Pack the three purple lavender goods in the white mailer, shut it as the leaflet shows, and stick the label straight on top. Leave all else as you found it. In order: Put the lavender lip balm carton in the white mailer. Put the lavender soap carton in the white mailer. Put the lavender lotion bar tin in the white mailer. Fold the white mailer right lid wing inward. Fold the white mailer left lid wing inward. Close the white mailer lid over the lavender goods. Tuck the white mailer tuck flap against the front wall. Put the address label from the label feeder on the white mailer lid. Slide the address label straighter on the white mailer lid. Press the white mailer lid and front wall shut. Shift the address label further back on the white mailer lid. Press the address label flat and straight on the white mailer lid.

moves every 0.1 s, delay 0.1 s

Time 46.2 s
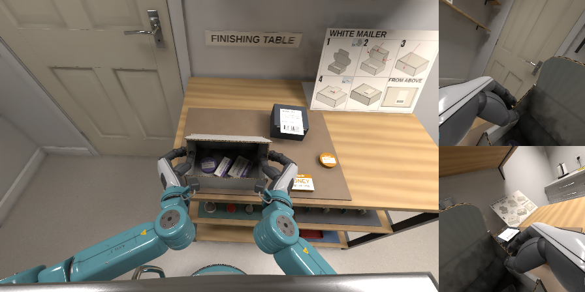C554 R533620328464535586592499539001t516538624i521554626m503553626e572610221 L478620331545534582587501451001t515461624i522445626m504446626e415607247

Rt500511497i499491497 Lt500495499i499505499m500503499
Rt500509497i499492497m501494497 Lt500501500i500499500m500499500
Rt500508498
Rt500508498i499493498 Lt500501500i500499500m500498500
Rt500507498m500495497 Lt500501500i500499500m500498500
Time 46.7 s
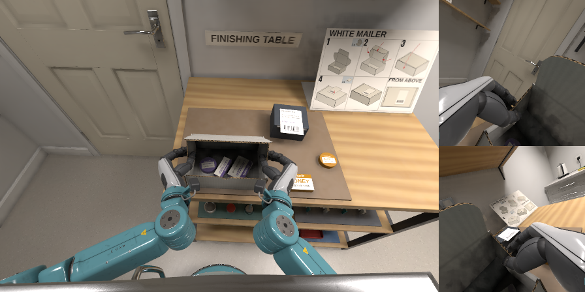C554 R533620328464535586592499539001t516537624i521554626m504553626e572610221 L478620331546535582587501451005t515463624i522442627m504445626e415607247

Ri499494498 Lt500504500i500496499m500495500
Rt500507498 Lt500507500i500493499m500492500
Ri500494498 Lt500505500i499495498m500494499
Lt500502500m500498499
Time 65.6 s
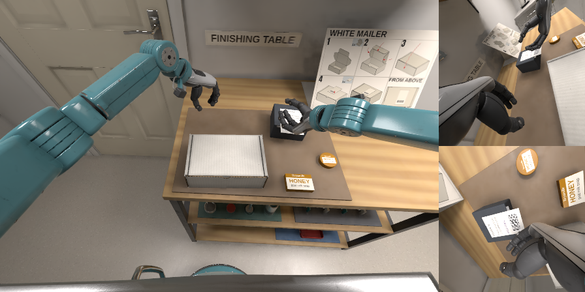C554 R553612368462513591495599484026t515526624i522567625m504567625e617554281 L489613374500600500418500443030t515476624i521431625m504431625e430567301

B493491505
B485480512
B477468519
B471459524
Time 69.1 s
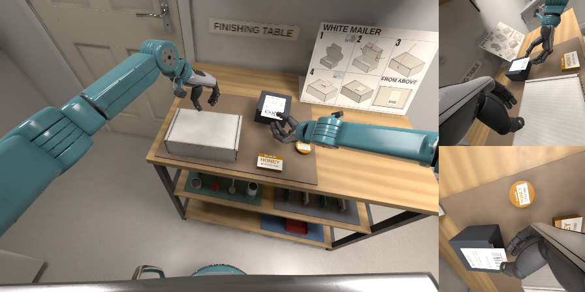C554 R550631374462513591495598484021t515528624i522565625m504565625e607564286 L489613374500600500418500442030t515476624i521431625m504431625e430567301

R495501511t500502500i499499500m500499500
Rt500508498i499496499m500498499
R500500500t500501500i500499500m500499500
Rt500505498i500497499m500497499
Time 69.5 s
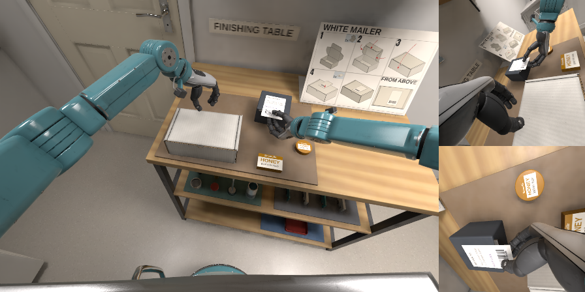C554 R548631377462513591495599484013t515534624i521562625m504562625e604564289 L489613374500600500418500442030t515476624i521431625m504431625e430567301

Rt500501501i500498501m500496501
Ri500497501m500496501
Rt500501501m500496500
Rt500503501i500494500m500494500
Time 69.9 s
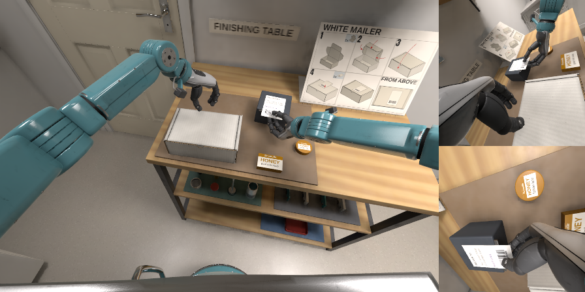C554 R549631377462513591495598484009t515535624i521560626m504558626e604564289 L489613374500600500418500442030t515476624i521431625m504431625e430567301

Rt500504500i500494500m500494500
Rt500505500i500494500m500495500
Rt500506500i500495500
Rt500504499i500497499m500498499
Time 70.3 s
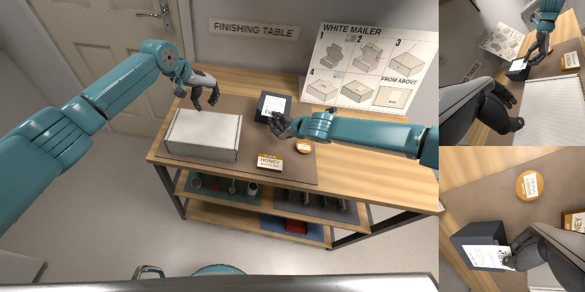C554 R549631377462513591495599484000t515538625i521553626m504552626e604564289 L489613374500600500418500442030t515476624i521431625m504431625e430567301

Rt501511496i499493497m501495498
Rt502517492i499489494m501492496
Rt502520492
Rt502521491i499488494m500492496
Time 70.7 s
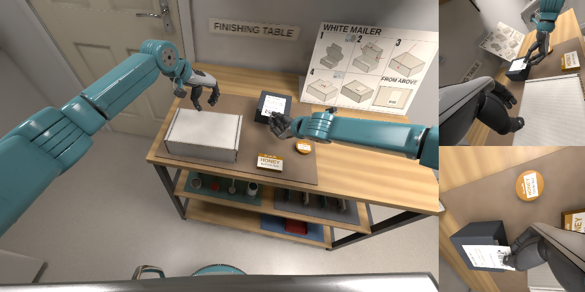C554 R549631377462513592495599484000t515540624i521550625m504551625e604564289 L489613374500600500418500442030t515476624i521431625m504431625e430567301

Rt502520492
hold
hold
R498494493
R496485486499500500500
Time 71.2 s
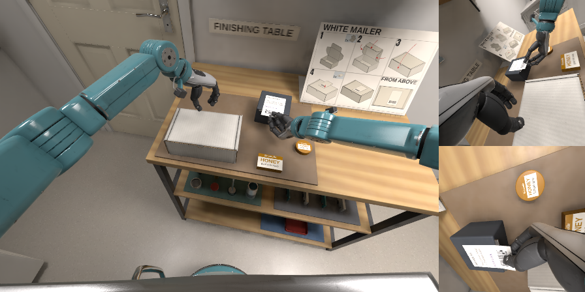C554 R549631377462513592495599484000t515540624i520550625m503551625e604564289 L489613374500600500418500442030t515476624i521431625m504431625e430567301

R493470481496499501500
R492457484495499502500
R479461484494499502500
R464473483494498502500
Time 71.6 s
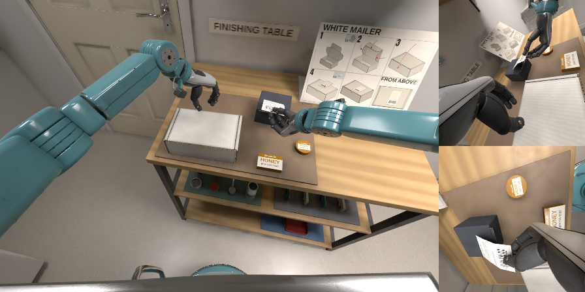C554 R544616369461518590493597477000t515540624i520550625m503550625e610555287 L489613374500600500418500442030t515476624i521431625m504431625e430567301

R452485484495496502500
R448494485497496501500
R446498485497496500500
R445500484497496500500
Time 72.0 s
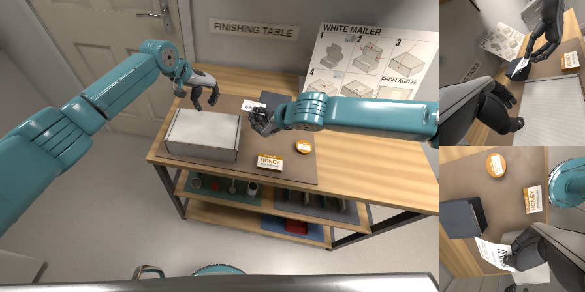C554 R522612362456523587493595471000t515540624i520550625m503550625e601556294 L489613374500600500418500442030t515476624i521431625m504431625e430567301

R446500484498496501500
R447501484498496501500
R452505486498496501500
R459511488498496501500
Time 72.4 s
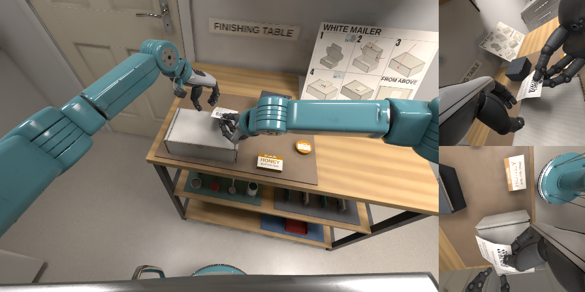C554 R502612356451525584494595468000t515540624i520550625m503550625e591558300 L489613374500600500418500442030t515476624i521431625m504431625e430567301

R476518492
R491522497
R499516499
hold
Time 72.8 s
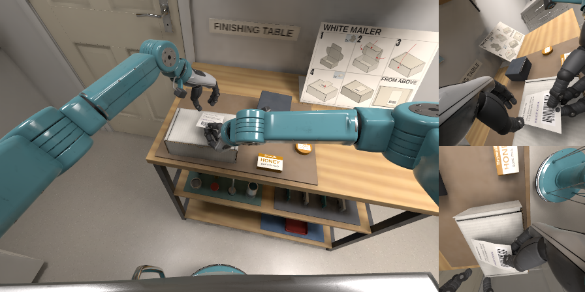C554 R493620354449526582494594467000t515540624i520550625m503550625e581564302 L489613374500600500418500442030t515476624i521431625m504431625e430567301

R500501500
hold
L501502500
R500500501500499500500 L506510499
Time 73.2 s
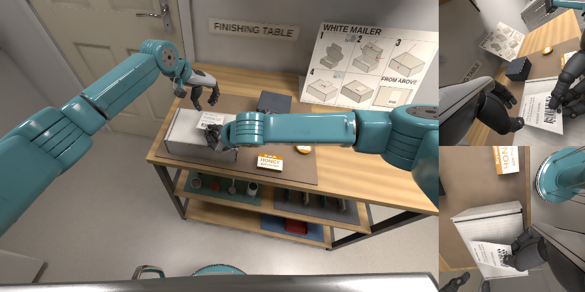C554 R493621354449526582494594467000t515540624i520550625m503550625e581565301 L489613374500600500418500442030t515476624i521431625m504431625e430567301

L511518497
R500500502500499500500 L512521497
L510520498
L505517499
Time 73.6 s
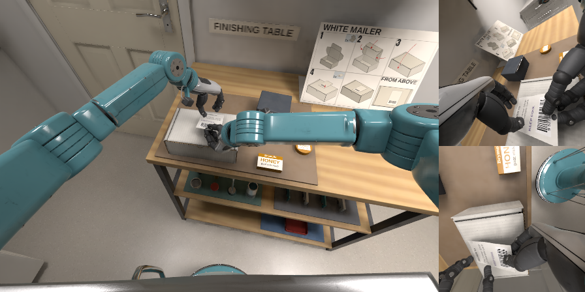C554 R493621354448526581494594466000t515540624i520550625m503550625e581564302 L493621373500600500418500442030t515476624i521431625m504431625e435570300

L502514499
L500512500
L500511500
Rt501520492i500488495 L500509499t501501501
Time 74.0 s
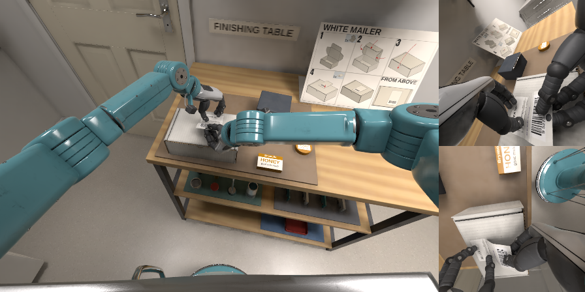C554 R493621354448526581494594466000t515540624i520550625m503550625e581564302 L494625373500600501418501442028t513474623i521431625m504431625e437571300

R500500500 L500506498499500500500
hold
Lt503503501i500499501
Rt501515495i499492497m501495498 Lm500499500
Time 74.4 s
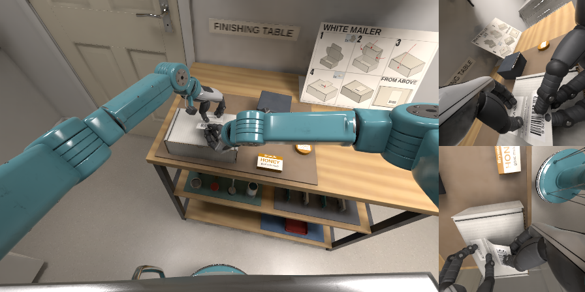C554 R493621354448526581495594466000t515540624i521550625m503550625e581564302 L494626373500600500418500442027t514474624i521431625m504431625e437571299

Rt500505498i500497499m500498499 L500504499t503504501i501499501
R500500499t500499500i500501500m500501500
R498501492t500499500i500501500 Lt504504501
R497501483t500499500i500502500m500502500 Li500497500
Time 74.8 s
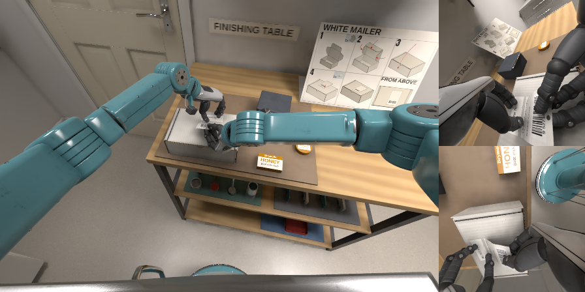C554 R493621354448526581494594466000t515538625i521551625m503551625e581564302 L494626373501600501418501442028t514474624i521432625m504430625e437571300

R496501478t500498500i500501499m500503500 Lt503504501
R496500476t500494500i500507500m500508500
R499494472t500493500i500511500m500510500 Li500499500
R502486469t500495500i499508499m501508500 L499503498t497499500i500501500
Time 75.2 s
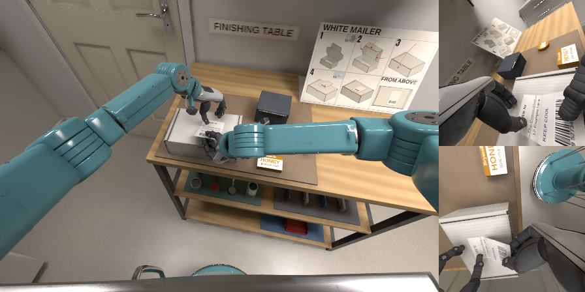C554 R492620343448526581494594467011t515534625i522561626m503559626e583567300 L494626373500600500418500442034t519479625i521430625m504430625e437571299

R508475469i499504498 L497503490
R512467471i499499499 L495504481t497498499
R515463474i500498500 L495504475t498499499
R515465477m500499500 L495504473
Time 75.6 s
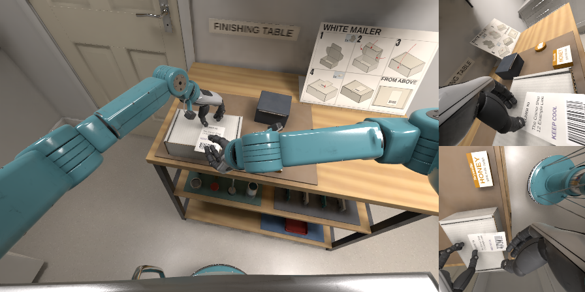C554 R495610332448526581494594466017t515531624i521564625m504563626e588564299 L493626368500600500418500442031t515476625i521430625m504430625e433574298

R510477486 L495504474
L495504474i500501500
L495504473t501497500i500503500
L495504474t501493499i500506499m500502500e481505490
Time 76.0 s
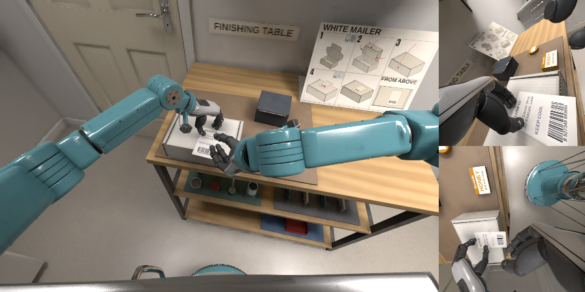C554 R499602327448526581494594466016t515531625i521563625m504562626e592560299 L492626357501600501418502442032t514476624i521428626m504430625e423579293

R500500500 L496505483t501491498i500509498
Lt500502500i500504499m500500501
L498504497m500499500
L498504498i501502500
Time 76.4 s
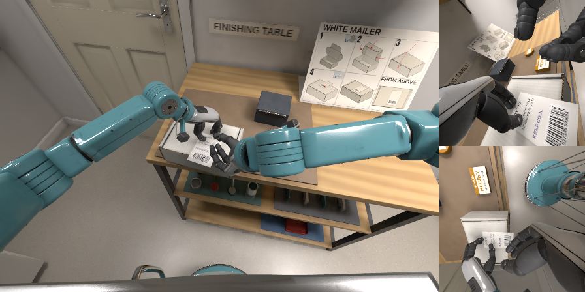C554 R499602327448526581494594466016t515531625i521563625m504562626e592560299 L491627352501600501418502442026t515471623i521430625m504432625e418581290

R500500499t500497500i500503501m500503500 L498501498t500503501m500498500
R500497494t500492500i500508501m500509500 L497488496i501503500
R500495489t500487500i500513500m500514500 L497472494t500504500i500501500m500496500
R500494486t500483500i500516500m500516500 L497459491t500509500i500492500m500491500
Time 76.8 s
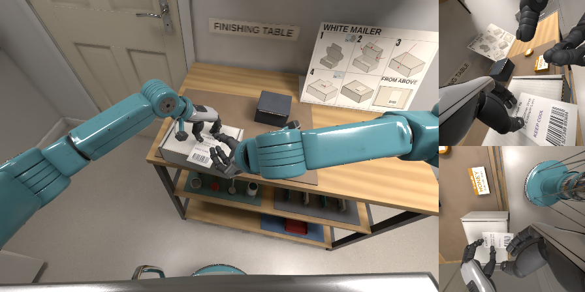C554 R499601325448526581494594466026t515526625i521568626m504568626e592560298 L490623351500600500418500442031t515476624i522431625m504430625e417580290

R500494485t500483500i500517500m500516500 L498457486t500514500i500485500m500486500
R501494485i500511500 L499457482t500514500i500485500m500487500
R500494486 L501457479
R500494486 L501456479
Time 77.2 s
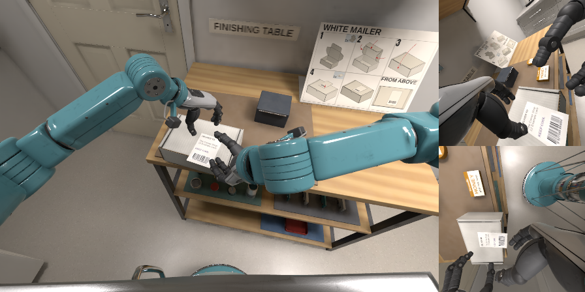C554 R499598318448526581494594467063t515508625i521586626m504586626e591560299 L490603344500600501418501442062t515491624i521415625m504414625e411574292

R500495486 L501460480
R500497491 L500475487
R500499497 L500491495
hold
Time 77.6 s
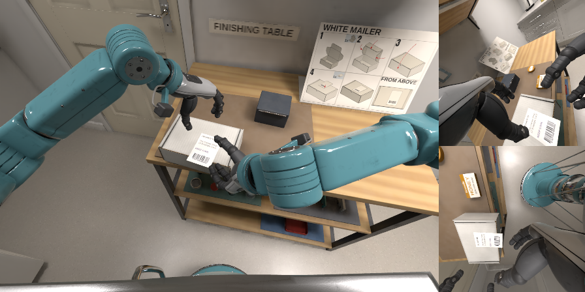C554 R499597314448526581494594466064t515507625i521587626m504586626e590560299 L490592338500600500418500442064t515493624i521414625m504414625e410570294

hold
hold
R499505501500502499500t500503500i500498500m500497500 L487516510500502500500t500497500i500503500m500503500
R497510502501505498500t500508500i500493500m500491500 L475533519500505500500t501495500i500502500m500501500
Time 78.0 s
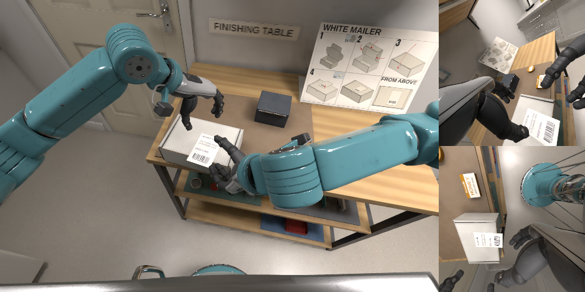C554 R499597314448526581494594467064t515507625i521586626m504586626e590560299 L489592338500600500418500443064t515493624i521414625m504414625e410570294

R495512502502506498500t500512500i500489500m500488500 L469541524500506500500t501489500i500506500m500503500
R496512502502506498500t500511500i500489500m500488500 L469540524500506500500t500497500i500502500m500501500
R497512502502506498500t500510500i500488500m500489500 L470540523500506500500t500502500i499500500m500501500
R497511502502506499500t500509500i500494500m500494500 L471540521500506500500i500498500
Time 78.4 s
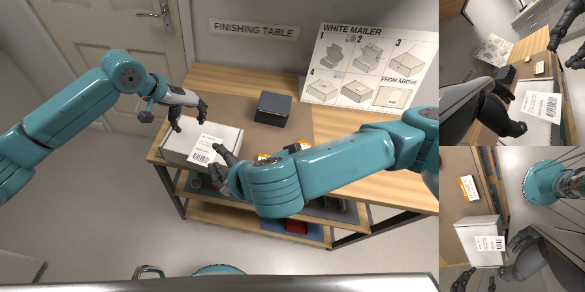C554 R498602315456525586495595469040t515519625i521575626m504573626e585564300 L477609348500600499413500450054t515486624i521418625m504416625e405573289

R496512501502506499500t500503500i500494500m500496500 L479537516501504500500i500499500
R497512502502506498500i500498500 L488534509501502500500
R497511502502506498500t500503499i500495499m500498499 L495527504
R497511502502506498500t500502500i500499500m500500499 L499519501
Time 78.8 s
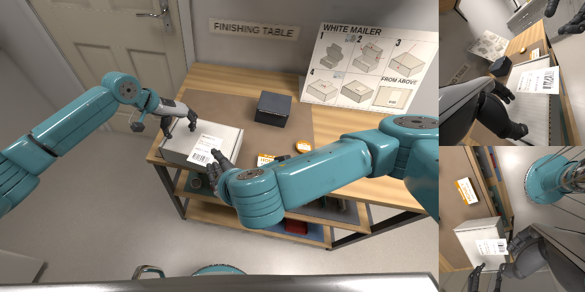C554 R496607317465523591494596473027t515525625i521567626m504567625e578570300 L469625354500600500411500455058t515489624i521417625m504416625e406578286

R496512501502507498500 L500509500
R496512501502506498500i500501500m500501500 L500504500
R496512503502506499500 L501504504499499501500m500499501
R497512503502506499500 L503504508499497501500
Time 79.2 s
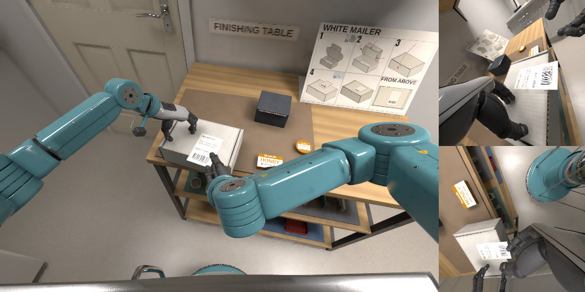C554 R495612318473521594495597476026t515526625i521567625m504568625e573573300 L469627355501600501411501455057t515489624i521418625m504418625e407579286

R496512503502506498500 L504504512499496501500
R497512503502506498500 L504504514499496501500i499498500
R496512503502506499500 L504504515500495502500i499497500m499496501
R496511503502506498500 L504504515500495502500
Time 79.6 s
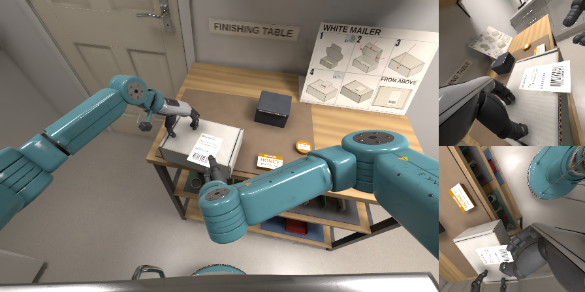C554 R494617319482519597495598480026t515526625i521567625m504568625e568577298 L471627360501600500413501450056t515490624i521418625m505419625e411578289

R496512503502506498500 L504505513499496501500m499495501
R497511502501505498500 L502505510499497501500
R498507502501503499500 L501505506i500496500m500494502
hold
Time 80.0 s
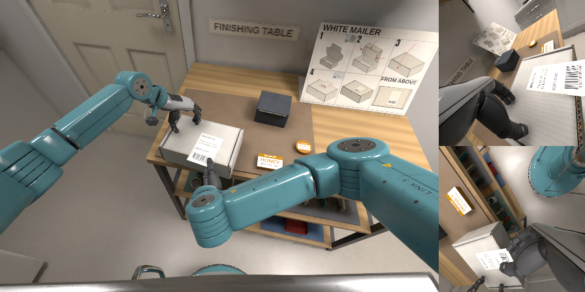C554 R493621320491516598496599483026t515526625i521567625m504568625e561580297 L473626364501600501416501446057t515490624i521418625m504419625e415577292

Lm500494502
Lm499493502
L499505500499499501500m499492502
hold
Lm499492502
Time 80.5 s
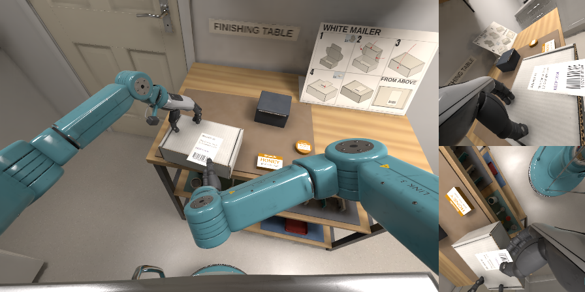C554 R493621320491516598496599484026t515526625i521567625m504568625e561580297 L473626365501600501416502446058t515490624i521415625m505419625e415577292

R501501502 Li500502500m499491502
hold
R500501501 Lm498491502
Lm498490502
hold
R493506503500503500500 L500502501
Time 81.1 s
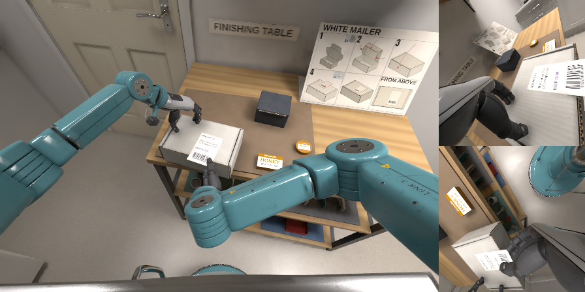C554 R493621320491516598496599484026t515526625i521567625m504568625e561580297 L473626365501600501416502446058t515490624i521416625m504418625e415577292

R481517507500508500500 L500496501
R476521512499509500500 L500494500
R483516516499506501500 L499495500m500499500
R493509519 Lm501506499
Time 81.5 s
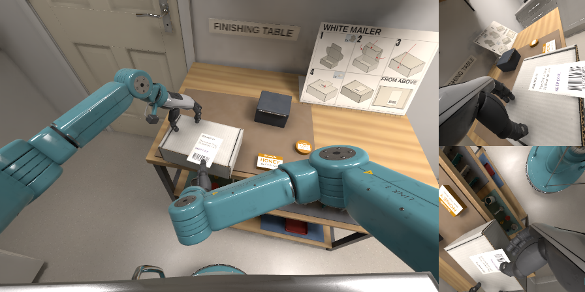C554 R487627322499516599495599484026t515526625i521567625m504568625e553583294 L472625364501600500416501446062t515490624i521416625m503409627e415576292

R499505520500500500500 L501499500m501507498
R503503520500498500500 Lm501506499
R507501518500496500500
R510500518500495500500
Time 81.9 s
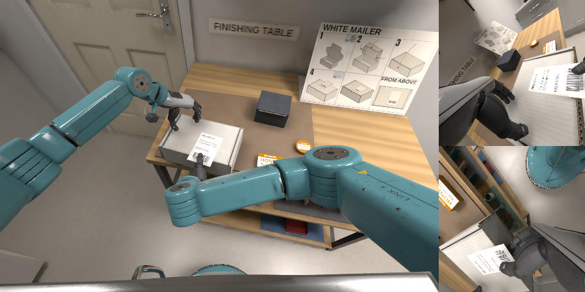C554 R486630330501516599494598484026t515526625i521567625m504568625e552582294 L472624364500600500416500446059t515490624i521416625m504416625e415576292

R510500518500495500500i500501500
R510500519500495500500
R510500519500495500500
R508500514
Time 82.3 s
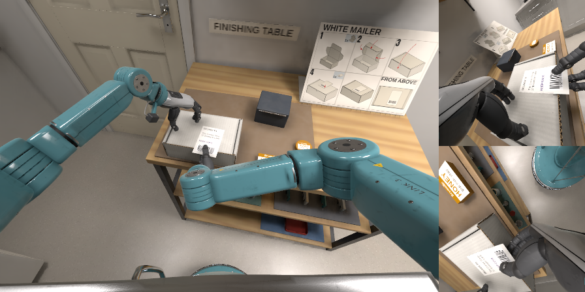C554 R490630339493517598495598483026t515526625i521567625m504568625e560579297 L472624364500600500416500446058t515490624i521416625m504417625e415576292

R504500507
R500500502500499500500
hold
hold
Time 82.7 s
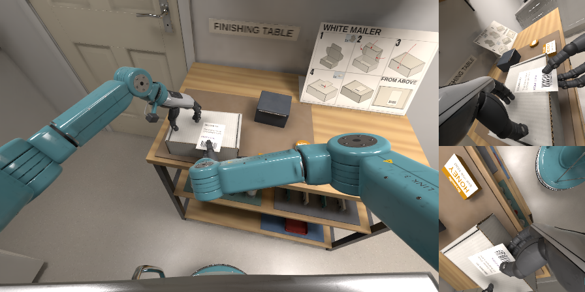C554 R492630342491517598496598483026t515526625i521567625m504568625e561578298 L472624364500600500416500446058t515490624i521416625m504417625e415576292

Ri500500501 L500503499500498500500
Rt500504500i500498501m500498501 L499506498500496500500
R500500500500500499500t500505499i500495500m500496500 L499508497500495500500
Rm500495500 L499508497500495500500
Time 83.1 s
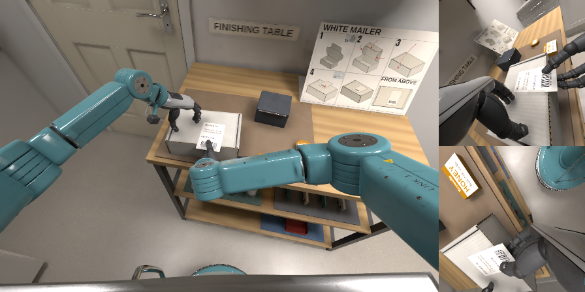C554 R491630342490517598496598483025t515527625i521567626m504567625e561578298 L472625364500600500418500443058t515490624i521416625m504417625e414577291

Rt500504499i500496499m500499500
Rt500508498i500494498m500499499
Rt501513496i500491497m500497498
Rt501512496i500491497
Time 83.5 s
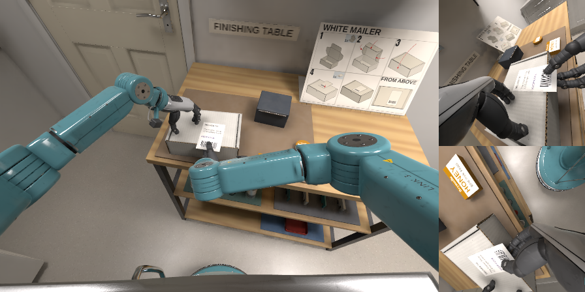C554 R492630342491517598497598483015t515533623i521562625m504564625e561578298 L472627364501600501420501440059t515490624i521416625m504416625e413578290

Rt502514495i499490497m500495499 L499504499
Rt501513495i499491497m500495499
Rt501513495i499490497
Rt502513495i500489496m500496499
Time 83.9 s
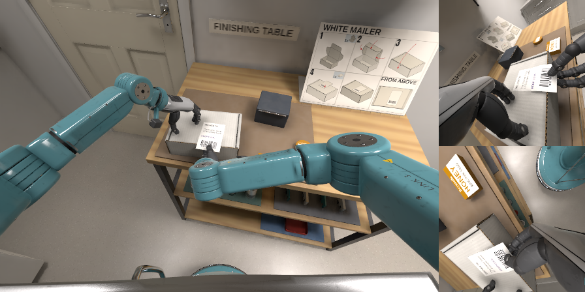C554 R492630342491517598496598483000t516544620i520555623m504558623e561578298 L472627363501600501420501440059t515490624i521416625m504416625e413578290

Rt502514494i500488495m500496499
Ri500487495
Rt501515494i499487495m500496499
hold
R500499501m501495498
R500495502t502516493i499486494 Lm501501501
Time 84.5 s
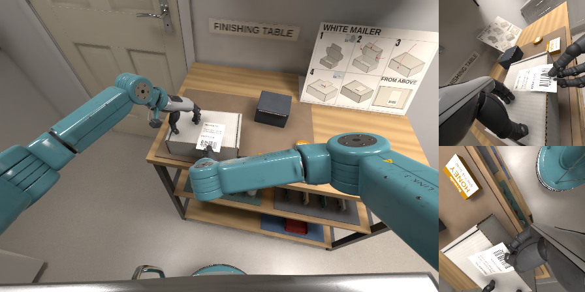C554 R491630342491517598496598483000t516544621i521554624m504556624e561578298 L472627364501600501420501440059t515490624i521416625m504416625e413578290

R500490503
R500487505497500500500
R501485506495500501500
R501487505492500502500
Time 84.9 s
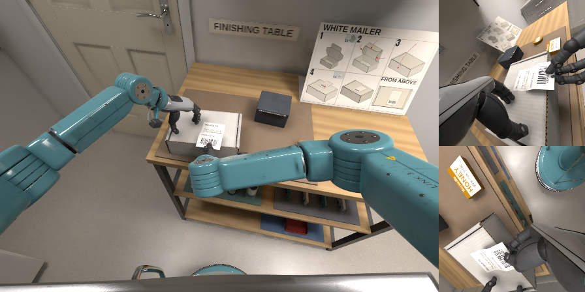C554 R492626342491518598496598481000t517545622i522554624m505556624e562576299 L472627364501600501420501440059t515490624i521416625m504416625e413578290

R501491504490500502500
R500493504490500502500
R500493504489500502500
R501492505486500502500 Lm500501500
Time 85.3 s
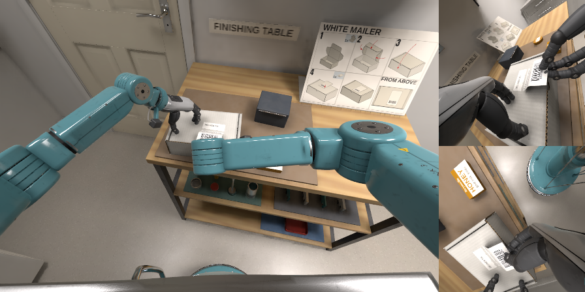C554 R492622344490531595494595469000t517545622i522554624m505556624e564573301 L472627364501600501420502440058t515490624i521416625m505417625e413578290

R501490507483500502500
R502490508483500503500
R502491509483500503500
R502492509484500503500
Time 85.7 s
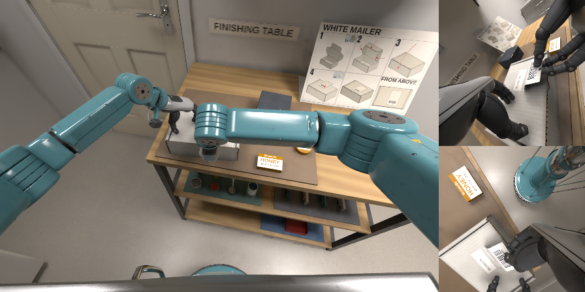C554 R492619346488551585490585448000t517545622i522554624m505556623e565568303 L472627364501600501420501440059t515490624i521416625m504416625e413578290

R501493508485500503500 Lm500501501
R501496506490500502500t502517492i497485493
hold
R499500500
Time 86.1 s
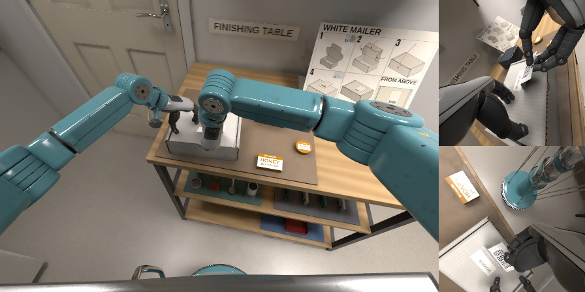C554 R493617349486567573487572432000t516545622i521554624m505556624e564565305 L472627364501600501420501440058t515490624i521416625m504417625e413578290

Lm500501501
hold
hold
R500501503504500499500 L499495499t500495500i500505500m500506500e497494503
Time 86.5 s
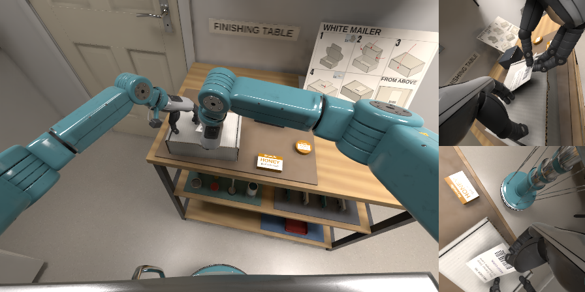C554 R493617349486567573487572432000t514545621i517554624m505556623e564565305 L472627364501600501420502440058t515490624i521416625m504417626e413578290

R500501506507499499500 L500484500
R501501506509499499500 L505472505t500495500i500505500m500506499
R501501506509500499500 L511470509499501501500t500496500i500505500m500506500
R501503506508500499500 L521480517500503500500t500496500i500505500m500505500
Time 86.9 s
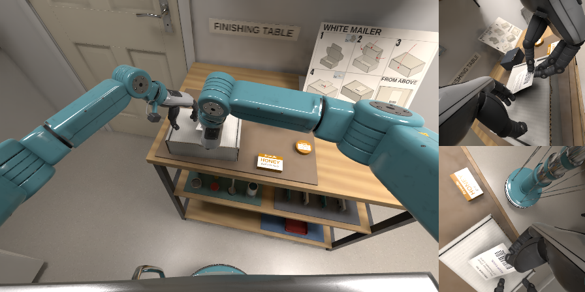C554 R493617351486559579489579439000t514545621i517554624m505556623e565565304 L473619365500600500420500440048t515485624i521422625m504423625e414573293

R500505505506499500500 L529493524500505500500t500496500i500505500m500505500
R500507504 L533499528500505500500t500496500i500505500m500505500
R501508503501500500500 L532500526500504500500t500496500i500505500m500505500
R500505502i503483493m499496499 L520500516501503500500t500496500i500505500m500505500
